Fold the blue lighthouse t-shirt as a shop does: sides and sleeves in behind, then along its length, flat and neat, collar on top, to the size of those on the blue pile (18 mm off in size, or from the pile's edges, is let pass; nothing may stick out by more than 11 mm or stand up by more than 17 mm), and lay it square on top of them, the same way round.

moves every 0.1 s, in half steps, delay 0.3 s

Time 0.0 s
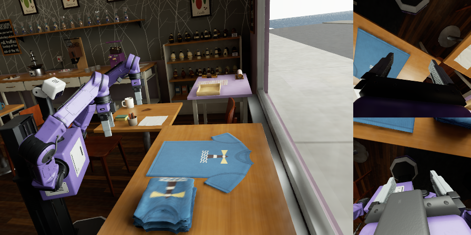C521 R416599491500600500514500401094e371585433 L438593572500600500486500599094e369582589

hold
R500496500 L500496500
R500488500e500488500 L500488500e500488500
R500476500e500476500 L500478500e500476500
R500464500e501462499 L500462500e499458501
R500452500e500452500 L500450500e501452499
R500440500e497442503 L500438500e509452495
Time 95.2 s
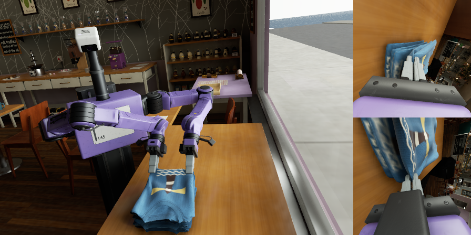C521 R461638458485564425487423437009e408566455 L498638451485564425487423437007e530593572

Re499528487
R500500503 L499500501500502500500
R500502506497502500500 L498502504
R500504508 L500504506497504500500
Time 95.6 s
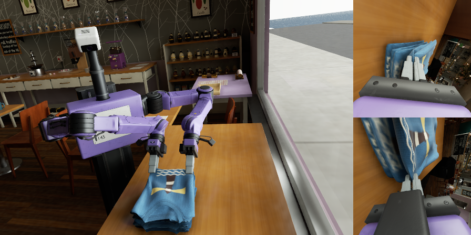C521 R461638458484564425487424437009e407573451 L498638451485564425487423437007e530593572

R501504510497504500500 L500504506
R500506511497504500500 L500504506497504500500
R500506511497504500500 L500504506
R500506511499504501500 L501506507499504501500
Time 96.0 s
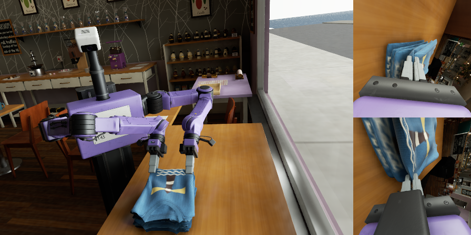C521 R461638459484564425486423438009e408574451 L498638451484564425486423438007e530593572

R503504511499504501500 L501506507497504500500
R503504511 L500506506496504501500
R501504510497504500500e508508509 L498504507
R500504508e507514504 L498504504499502501500
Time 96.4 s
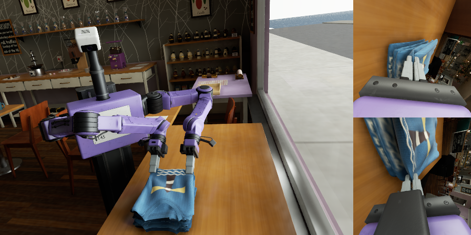C521 R461639461481563424485422439009e410574454 L498639452482563424485422439007e530593574

R498504507e506518500 L498504504
L500502503500502500500
R500500503
hold
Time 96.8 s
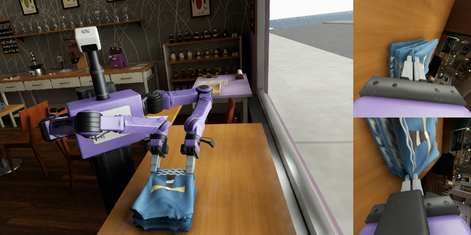C521 R461640463480562424484421440009e411575456 L498640453480562424485421440007e529593575

L500500500
R500500500
hold
R500500500500500500516 L500500500500500500517
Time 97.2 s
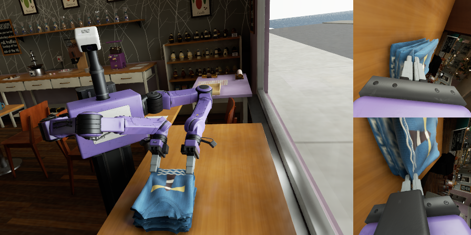C521 R461640463480562424484421440009e411576455 L498640453480562424484421440007e529593576

hold
hold
hold
hold
hold
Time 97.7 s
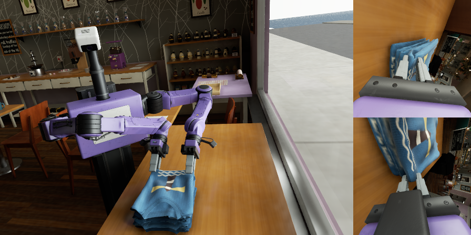C521 R461640463480562424484421440025e411576455 L498640453480562424484421440024e529593576

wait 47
Re500510497
Re499524490
Re497534486
Re499536487
R500500503 L500500503
R501498507 L500498506
R501494513 L501494513
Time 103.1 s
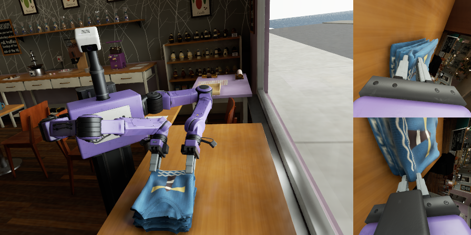C521 R461640463480562424484421440025e411579454 L498640453480562424484421440024e529593576

R502492520 L502490520501500499500
R504488524503500500500 L505486526504500499500
R505488520 L505484528
R503492511 L504486521504500499500
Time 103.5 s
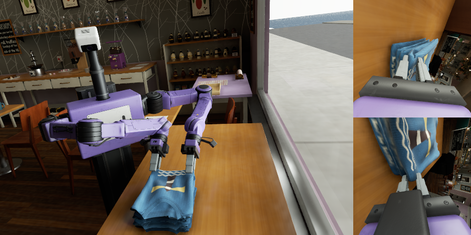C521 R461640464480562424484421440025e412581454 L499640455480562424484421440024e529593578

hold
hold
hold
R499498499501500499540 L500498500501500501540
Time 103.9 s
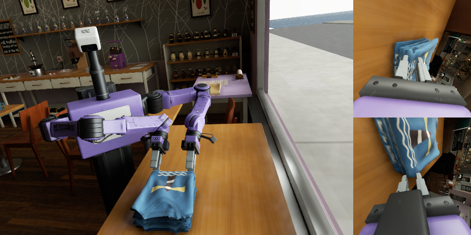C521 R462638467480563425484422439025e412579456 L499637459480563425484423439024e527592581

R499494499504500499540 L500494500503500500540
R499490499506500497540 L501488499507500499540
R497484497510498496530 L500484497510498496540
R496480496513498496500e481488477 L502478493513498496530
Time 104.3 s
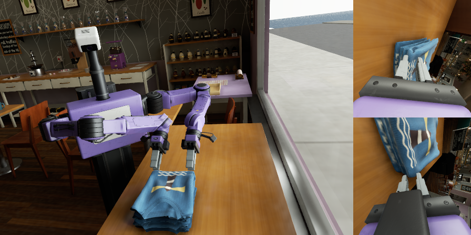C521 R462638467480563425484422439036e412579456 L500637459480564426484423438024e527592581

R494474494517498495500e475486471 L503474492516498496500
R493468490520498495500e471484467 L504468490520496495500
R493462487521496493500e465486461 L503462489523496495500
R492460486524496493500e463484461 L503460486524496493500
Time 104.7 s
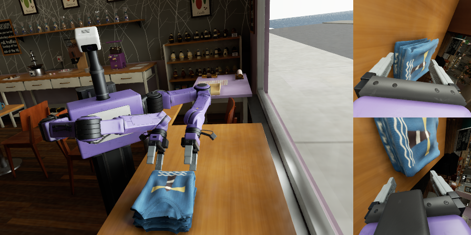C521 R462636467482567428483426435094e410579453 L500635459482568429483427434094e528591580

R493460484524496493500e457480461 L503460483524496493500
R492460483524498493500e458478465 L500458483524498493500
R493460481524498493500e460476469 L502458482524498493500e511492431
R492458480523500495500e460474472 L500458480523500495500
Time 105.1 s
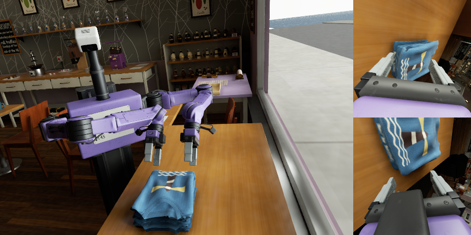C521 R460629465486577438482436425094e403575445 L501628457486578439482437424094e531590570

R492458477524500496500e460474475 L500460477523500495500
R492458477523500498500e458474476 L501458475523500495500
R491458476523498495500e458480476 L499458473523500495500
R492458474523498495500e460492475 L498458472523500495500
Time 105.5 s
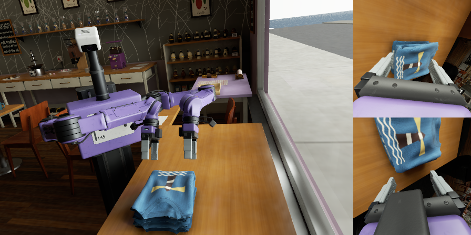C521 R459622462490586449481448417094e396571440 L501621454489586450481449416094e533588558

R489458471523500495500e462500475 L499458470523498495500
R491458470521500496500e464504477 L498458469523498495500
R489458469521500496500e465506478 L499460467521500496500
R489458466521500496500 L498460466520500495500
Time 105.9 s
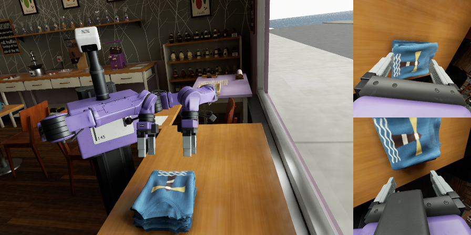C521 R458616458492591460480459411094e391569437 L501615450491591460480459411094e533585548

R491458464523500495500 L498460463520500495500
R489458463523500495500 L497458462521500493500
R490458460523500495500 L495460460523500495500
R490460460521498496500 L497460459523498495500
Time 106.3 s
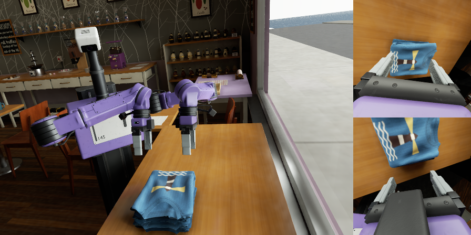C521 R457609453495596472479471406094e385570433 L501608444493596473480472406094e530579536

R490460460521498496500 L495460457521498496500
R489464463518498496500e475486494 L495464460518498496500
R492466466518500496500 L497468465516500496500
R492472472514500497500 L496474470513500496500
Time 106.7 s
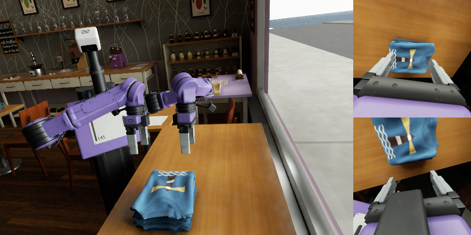C521 R455602447497599485479485403094e379570430 L500601438496599486479485403094e524571523

R495478477511500497500 L498480477510500496500
R498484483509500497500 L499486482509500497500
R499488487 L499490487
R499494493503500500500 L499494493
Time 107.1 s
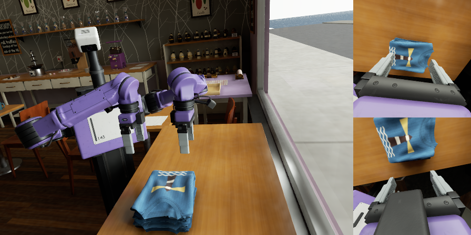C521 R453595440500600497480497402094e375568429 L500595431499600497479497402094e513564511

hold
L500498500
hold
hold
